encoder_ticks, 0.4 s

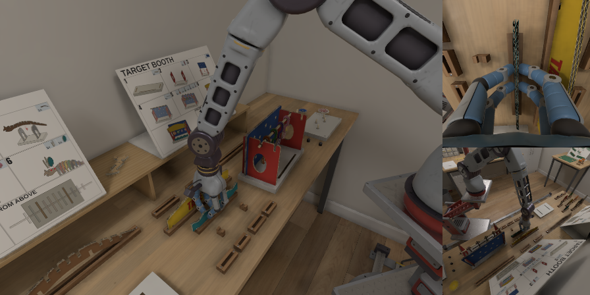R joints 32 53 105 1 22 18, 694 -289 817, 0 0 -100, 62 -78 0, 4, tips 18 -9 147, 18 10 147, -18 10 147, -18 -10 147. Torso joints 495. Base. Camera 783 239 1387, -20 -81 -55, -97 25 -2
2416,2647,3242,2056,2304,2258,4,18,-9,147,18,10,147,-18,10,147,-18,-10,147,495,0,0,2048

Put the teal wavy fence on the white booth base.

2415,2620,3251,2056,2322,2260,0,18,24,123,18,-34,111,-18,-35,111,-18,35,112,495,0,0,2048
